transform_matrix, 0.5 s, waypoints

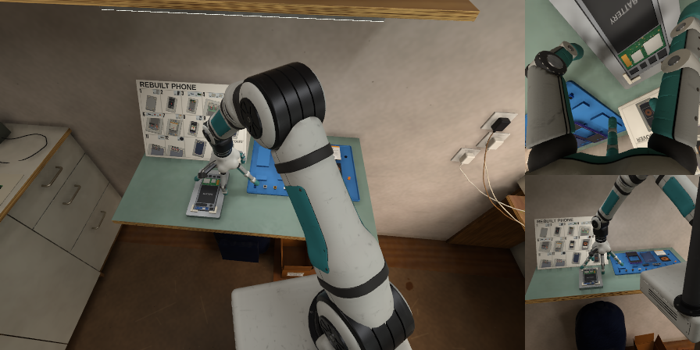R 613 198 57, 12 -3 -99, 96 -26 13, 135, tips 0 -74 147, 110 -36 132, 45 62 147, -45 62 147, -109 -35 132. Base. Camera 16 176 817, 60 -11 -80, -17 -99 0
matrix: 0.259 0.958 0.123 0.613 0.966 -0.257 -0.032 0.198 0.001 0.128 -0.992 0.057; gripper: 0.135; thumb: 0.000 -0.074 0.147; index: 0.110 -0.036 0.132; middle: 0.045 0.062 0.147; ring: -0.045 0.062 0.147; little: -0.109 -0.035 0.132
base: 0.000 0.000 0.000

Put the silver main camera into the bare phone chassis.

matrix: 0.258 0.966 0.027 0.575 0.966 -0.258 -0.011 0.096 -0.004 0.029 -1.000 0.053; gripper: 0.102; thumb: 0.000 -0.063 0.147; index: 0.113 -0.037 0.129; middle: 0.032 0.045 0.147; ring: -0.033 0.045 0.147; little: -0.113 -0.036 0.129
base: 0.000 0.000 0.001
